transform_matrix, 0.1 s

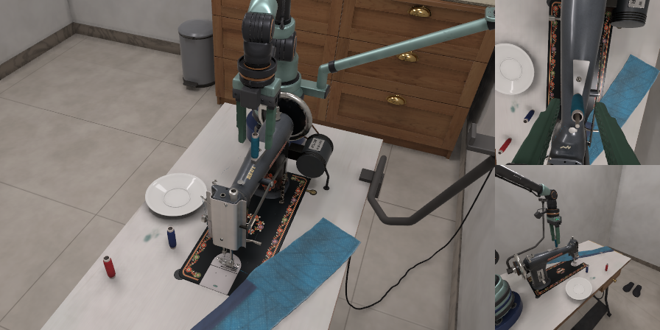R 344 64 242, 0 0 -100, 0 100 0, 45. Camera 1008 311 789, -70 -28 -66, -38 93 1
matrix: -1.000 0.001 -0.002 0.344 0.001 1.000 0.000 0.064 0.002 0.000 -1.000 0.242; gripper: 0.045

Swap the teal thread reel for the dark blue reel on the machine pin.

matrix: -1.000 0.001 0.000 0.344 0.001 1.000 0.000 0.064 0.000 0.000 -1.000 0.230
